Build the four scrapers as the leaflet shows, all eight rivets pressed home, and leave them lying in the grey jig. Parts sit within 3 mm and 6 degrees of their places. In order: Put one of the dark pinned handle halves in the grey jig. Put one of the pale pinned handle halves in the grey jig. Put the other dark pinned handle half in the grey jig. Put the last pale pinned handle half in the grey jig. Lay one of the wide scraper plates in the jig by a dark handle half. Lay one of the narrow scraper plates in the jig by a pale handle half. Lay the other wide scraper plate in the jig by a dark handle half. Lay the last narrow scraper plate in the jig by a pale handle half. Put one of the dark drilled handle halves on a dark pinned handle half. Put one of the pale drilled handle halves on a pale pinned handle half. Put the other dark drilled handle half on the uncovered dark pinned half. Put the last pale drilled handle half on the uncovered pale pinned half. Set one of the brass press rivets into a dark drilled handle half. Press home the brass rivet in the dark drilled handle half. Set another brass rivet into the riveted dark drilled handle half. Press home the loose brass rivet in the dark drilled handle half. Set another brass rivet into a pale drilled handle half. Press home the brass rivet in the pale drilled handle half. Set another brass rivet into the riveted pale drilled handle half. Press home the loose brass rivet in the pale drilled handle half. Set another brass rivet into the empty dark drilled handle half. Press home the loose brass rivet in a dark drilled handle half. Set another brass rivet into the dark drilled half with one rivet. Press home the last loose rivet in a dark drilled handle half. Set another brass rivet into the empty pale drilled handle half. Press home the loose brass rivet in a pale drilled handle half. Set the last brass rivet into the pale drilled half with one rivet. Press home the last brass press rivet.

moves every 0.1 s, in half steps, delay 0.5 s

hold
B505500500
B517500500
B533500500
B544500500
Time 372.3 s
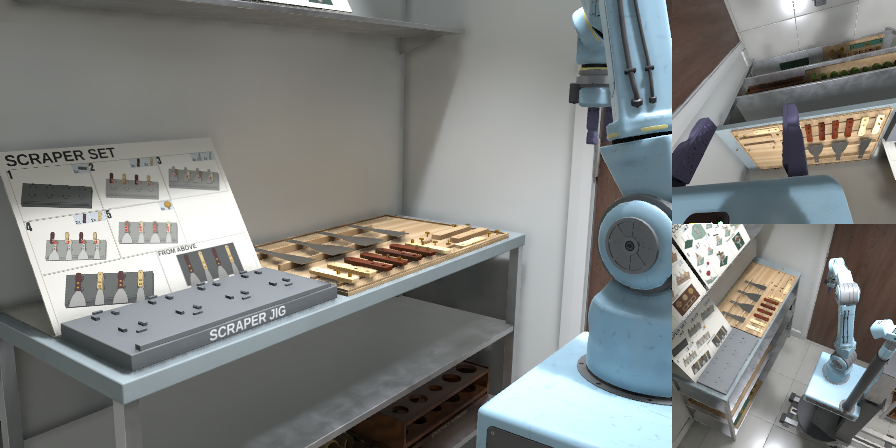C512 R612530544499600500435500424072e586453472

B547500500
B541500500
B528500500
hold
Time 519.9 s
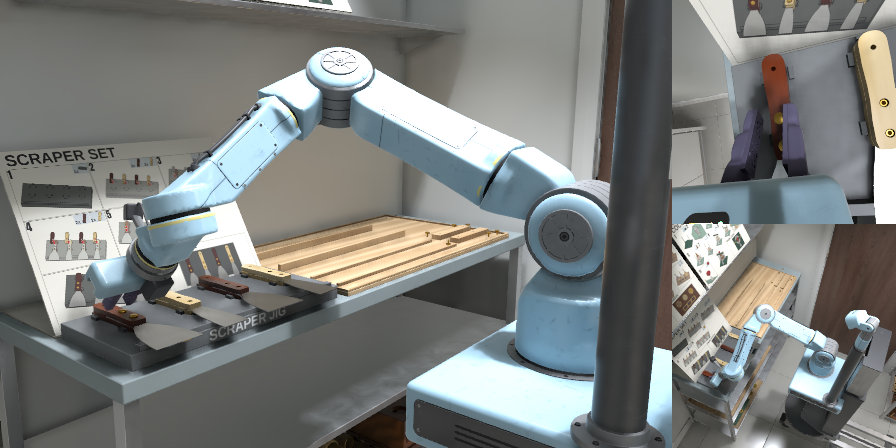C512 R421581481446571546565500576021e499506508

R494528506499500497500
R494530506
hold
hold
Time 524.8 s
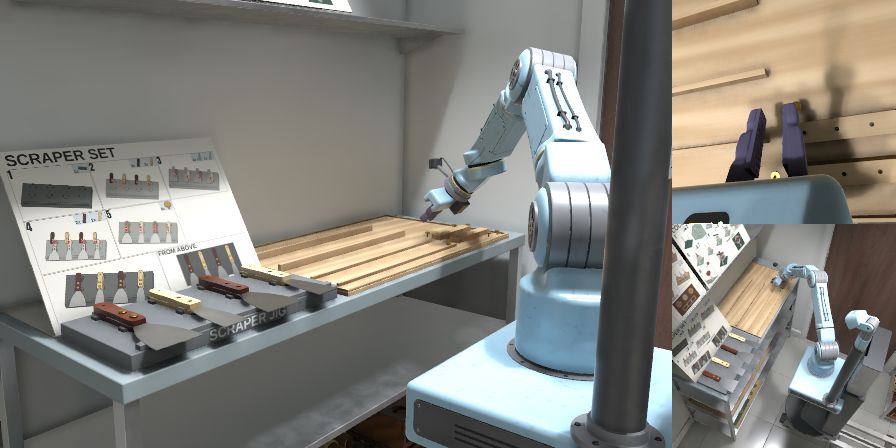C512 R554583641446571545564501577018e589504550

R480522509
R484526507
R495518501
R498510499
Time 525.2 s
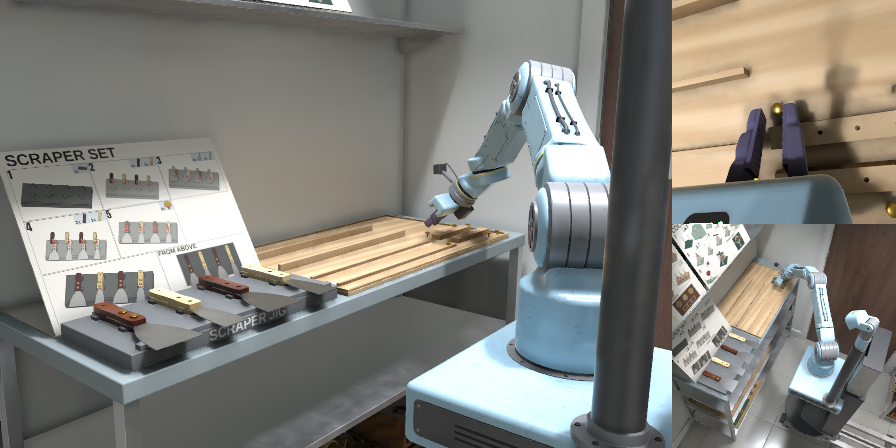C512 R556585644446571545564500577018e590508551

hold
hold
R500500500500500500482
hold
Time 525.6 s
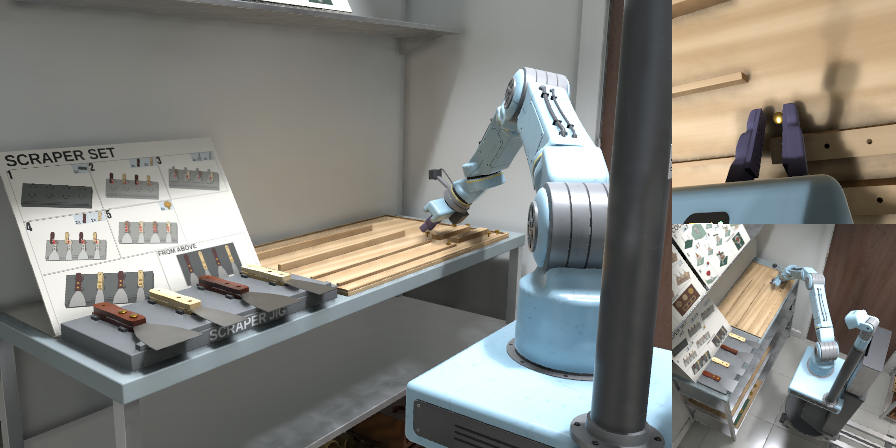C512 R554589645446571545564500577018e588511553

hold
hold
hold
hold
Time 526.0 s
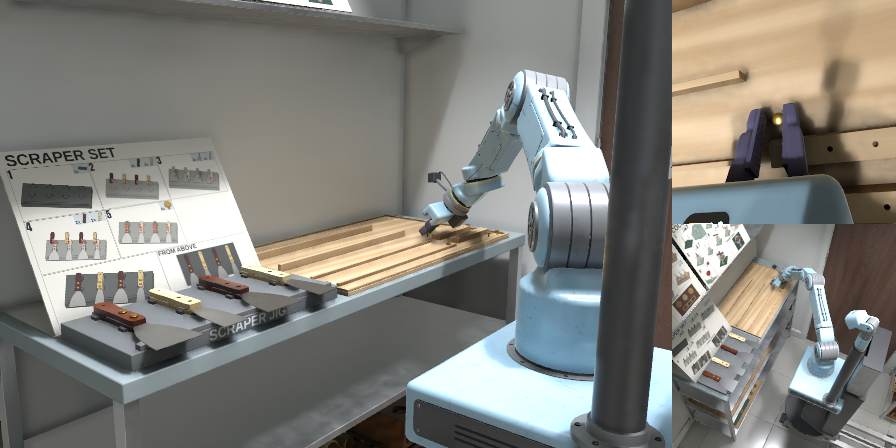C512 R554590645446571545564500577018e588512553

R499496497
R497474493
R490450485
R473440463
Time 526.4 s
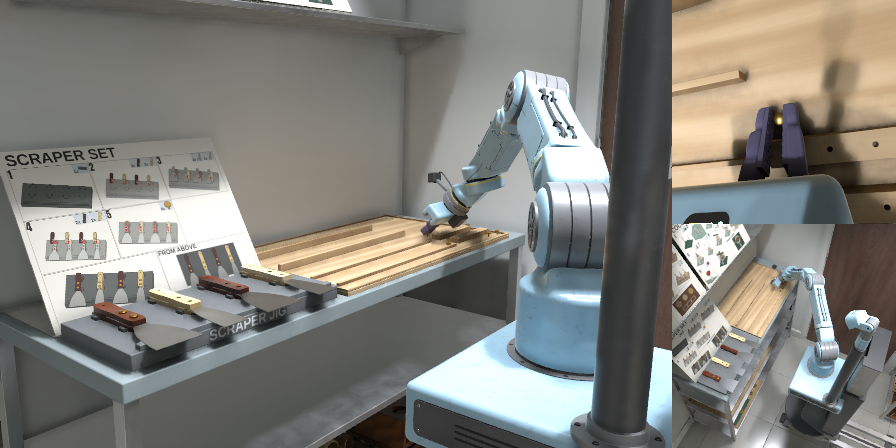C512 R554590645446571545564500576010e588512553

R456444441e494424459
R445464425e500430458
R440488414
R436500412
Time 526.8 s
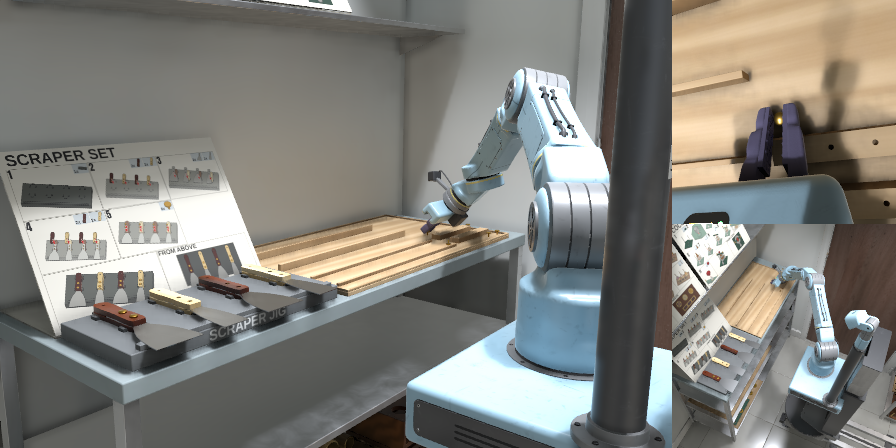C512 R553588645446571545564500576010e588510553

R438500413500500500500
R442500418
R443500421
R444502422e569524502
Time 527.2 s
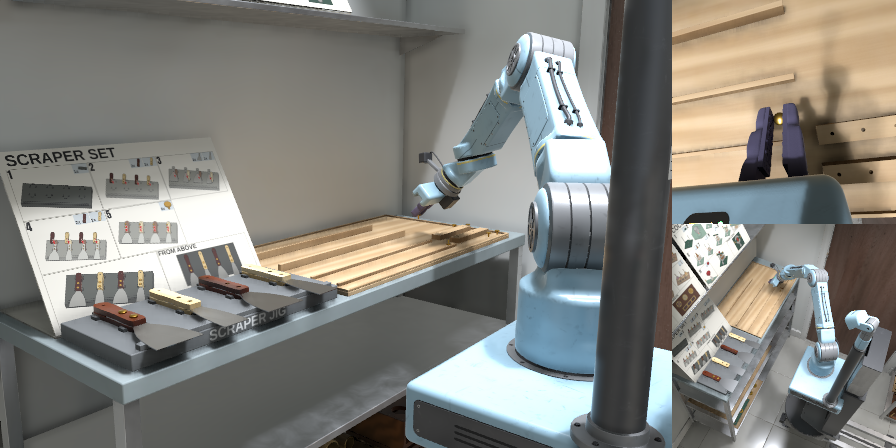C512 R545577633446571546565500576010e587495545

R445500420e567536510
R442496418
R437496415
R435500414
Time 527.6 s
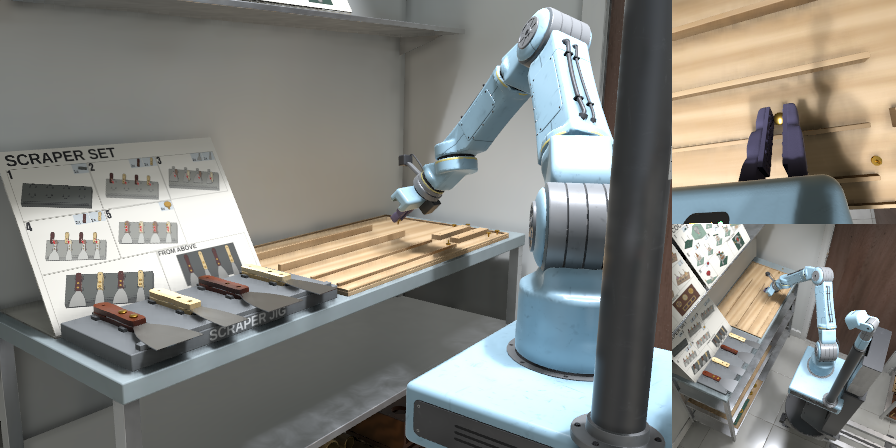C512 R531577614446571546565500576010e591488539

R436500412
R434500411499500502500
R436500410e457510516
R437500411e447506515
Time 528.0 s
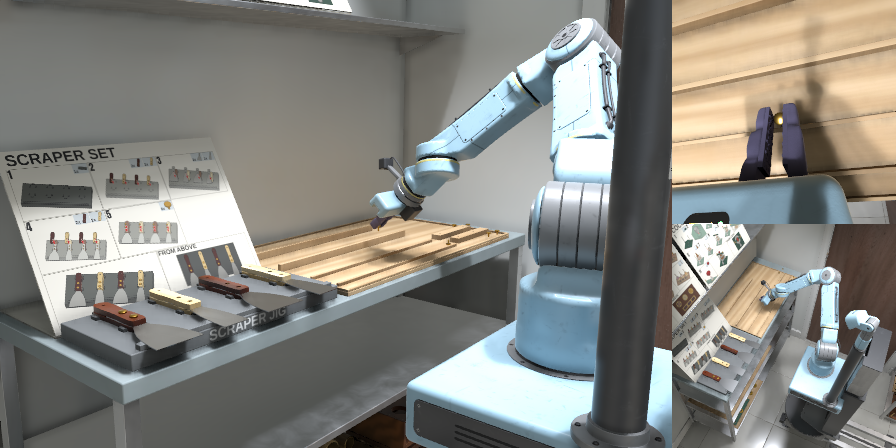C512 R519577596446571545564500577010e603493540

R436500412e432502512
R434500411e422498509
R436500410e415494505
R436500410e404486496
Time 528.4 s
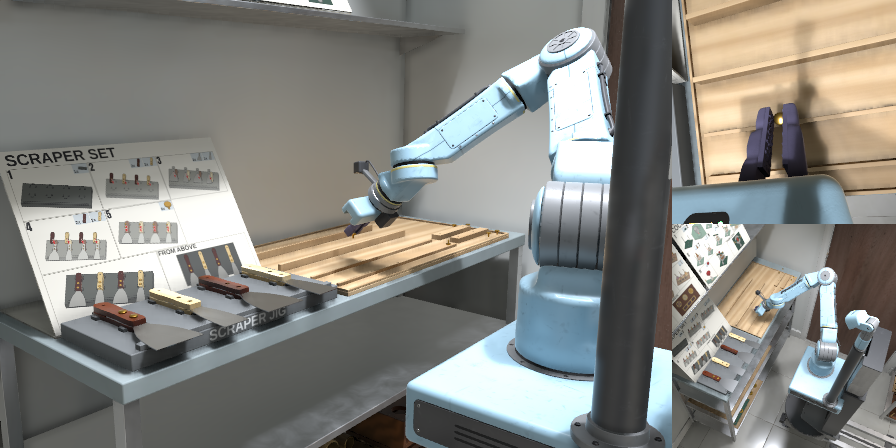C512 R505577576446571545564500577010e599496543

R436500410
R436500412
R437500411e399496481
R439500412e400502477
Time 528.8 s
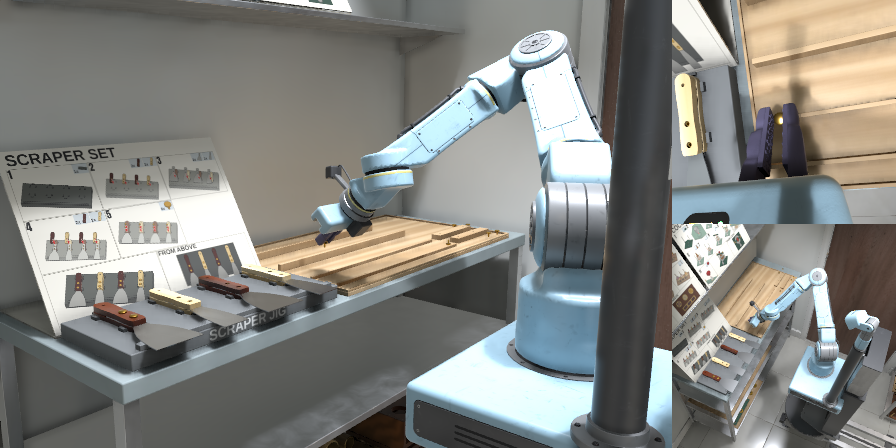C512 R491577557446571545564500577010e586497546

R437500411e398502468
R437502411e400504465
R437500411e403506460
R437500411e404508454
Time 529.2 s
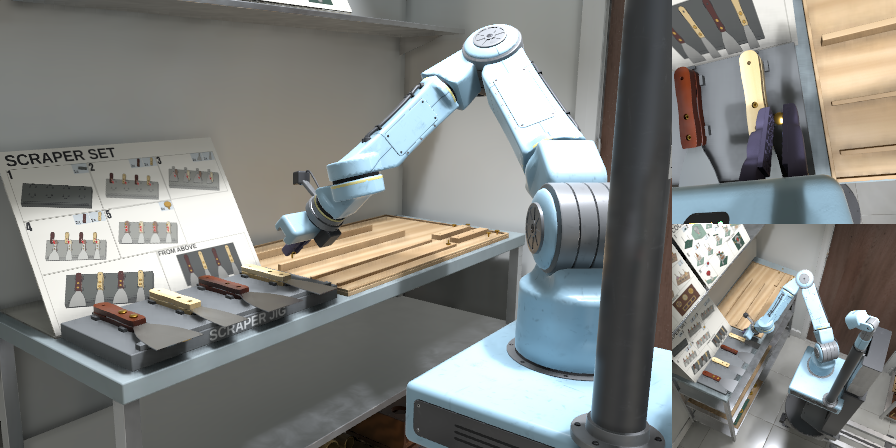C512 R477577537446571545564500577010e564494544

R439500412e410510448
R444504422e421512450
R455510435e434516458
R469510458e456514473
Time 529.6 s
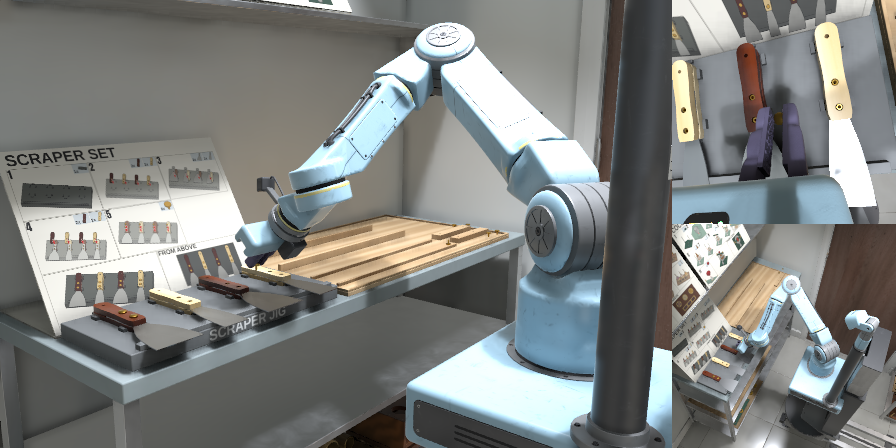C512 R463577517446571546564500577010e542495537

R487504483e481508489
hold
R500500500
hold
